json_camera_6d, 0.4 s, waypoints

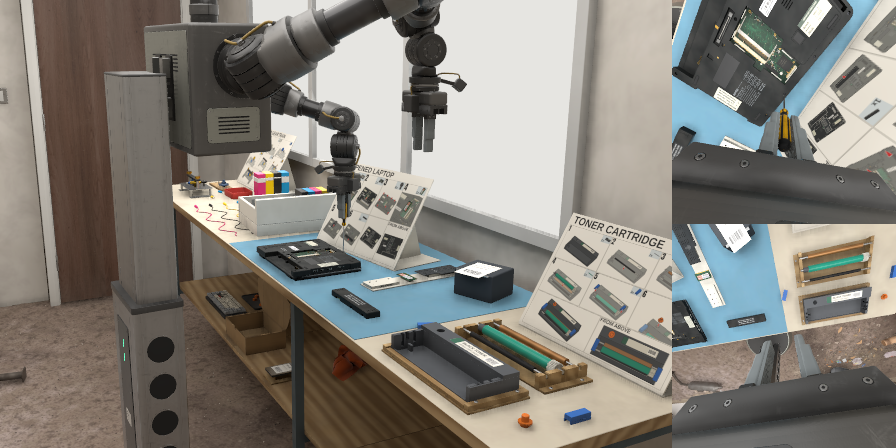R 195 -176 1616, 0 97 24, 48 21 -85, 30. L 25 -31 2213, 0 97 24, 63 -19 76, 14. Base. Camera 1457, 0 -97 -24
{"right": {"position": [0.195, -0.176, 1.616], "rotation": [0.879, -0.114, 0.464, 0.478, 0.210, -0.853], "gripper": 0.030}, "left": {"position": [0.025, -0.031, 2.213], "rotation": [-0.779, -0.150, 0.608, 0.626, -0.186, 0.757], "gripper": 0.014}, "base": [0.000, 0.000, 0.000]}

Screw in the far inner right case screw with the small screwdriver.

{"right": {"position": [0.195, -0.176, 1.617], "rotation": [0.879, -0.114, 0.464, 0.478, 0.210, -0.853], "gripper": 0.030}, "left": {"position": [0.025, -0.031, 2.216], "rotation": [-0.964, 0.062, -0.260, -0.267, -0.233, 0.935], "gripper": 0.000}, "base": [0.000, 0.000, 0.000]}
